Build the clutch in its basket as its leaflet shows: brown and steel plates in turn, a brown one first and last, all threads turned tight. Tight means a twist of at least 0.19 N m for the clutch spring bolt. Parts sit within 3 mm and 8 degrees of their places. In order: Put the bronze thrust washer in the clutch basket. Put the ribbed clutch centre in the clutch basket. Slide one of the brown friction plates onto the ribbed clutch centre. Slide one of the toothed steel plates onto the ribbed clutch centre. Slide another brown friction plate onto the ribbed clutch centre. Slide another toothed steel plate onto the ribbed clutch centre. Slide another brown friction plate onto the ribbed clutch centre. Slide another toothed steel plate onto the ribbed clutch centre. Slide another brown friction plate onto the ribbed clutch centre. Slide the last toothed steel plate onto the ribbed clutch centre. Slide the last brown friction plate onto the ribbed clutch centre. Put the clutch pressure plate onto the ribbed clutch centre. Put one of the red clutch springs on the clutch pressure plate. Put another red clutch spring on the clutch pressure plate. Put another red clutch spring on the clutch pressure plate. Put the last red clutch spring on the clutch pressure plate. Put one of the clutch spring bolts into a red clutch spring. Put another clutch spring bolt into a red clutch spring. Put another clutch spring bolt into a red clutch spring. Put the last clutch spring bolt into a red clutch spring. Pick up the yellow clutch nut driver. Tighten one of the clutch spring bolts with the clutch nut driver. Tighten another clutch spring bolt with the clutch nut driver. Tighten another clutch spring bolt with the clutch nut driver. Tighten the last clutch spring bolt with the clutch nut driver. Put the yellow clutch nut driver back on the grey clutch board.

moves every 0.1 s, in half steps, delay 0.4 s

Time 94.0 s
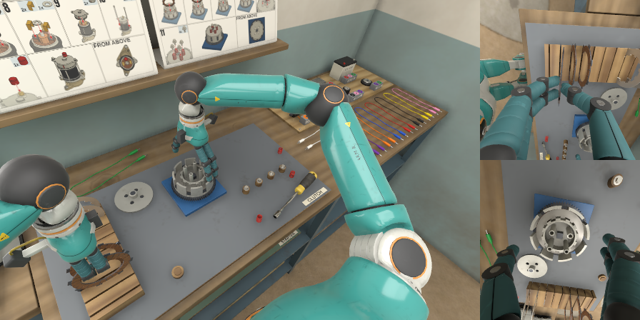C546 R476636377497600500579502438126t500425645i512574647m488574647e552579372 L442625301500600500439500579000t500508645i512493647m488492646e410576234

L504496544523540497500
L500506544526544496500
L500506544526544496500
L500506544526544496500
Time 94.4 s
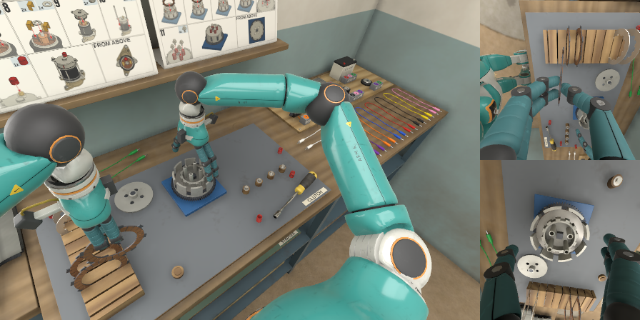C546 R476636377497600500579502438126t500425645i512574647m488574647e552578371 L449610309500600504445497583000t500508645i512493647m488492646e414570242

R500498500 L502506545526544496500
R497492497496502505500 L499506546526544496500
R493484492489506510500 L499506546526544496500e490520498
R487474485477510521500 L499506546526542496500
